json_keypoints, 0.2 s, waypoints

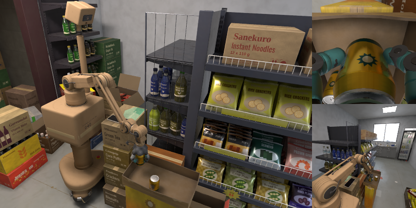R 680 -145 706, 0 0 -100, 54 84 0, 58, tips 0 -39 119, 34 20 119, -34 20 119. Camera 1176 -1101 1677, -34 82 -46, 92 40 3
{"arm": {"points": [679.9, -145.4, 826.4, 658.6, -178.2, 706.5, 700.4, -112.3, 706.4], "thumb": [0.0, -38.9, 119.1], "index": [34.4, 19.9, 119.2], "middle": [-34.3, 19.8, 119.3]}}

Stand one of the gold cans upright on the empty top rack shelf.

{"arm": {"points": [679.4, -146.1, 848.9, 662.1, -172.7, 729.0, 696.1, -119.2, 728.9], "thumb": [0.0, -21.9, 111.7], "index": [14.1, 8.3, 107.9], "middle": [-14.1, 8.0, 108.1]}}
